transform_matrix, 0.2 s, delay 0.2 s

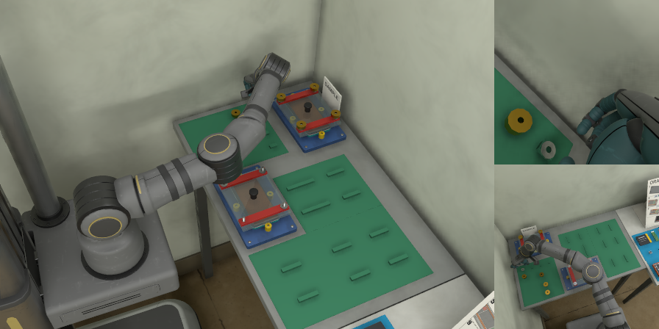R 521 352 842, 0 0 -100, -3 100 0, 17, tips 13 19 91, 14 60 92, 5 37 63. Base. Camera 89 -765 1923, 23 62 -75, 94 -35 0
matrix: -1.000 -0.031 0.002 0.521 -0.031 1.000 -0.003 0.352 -0.002 -0.003 -1.000 0.842; gripper: 0.017; thumb: 0.013 0.019 0.091; index: 0.014 0.060 0.092; middle: 0.005 0.037 0.063
base: 0.000 0.000 0.000

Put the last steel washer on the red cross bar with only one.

matrix: -1.000 -0.031 0.002 0.516 -0.031 1.000 -0.003 0.354 -0.002 -0.003 -1.000 0.807; thumb: 0.014 0.018 0.091; index: 0.014 0.059 0.092; middle: 0.005 0.037 0.062
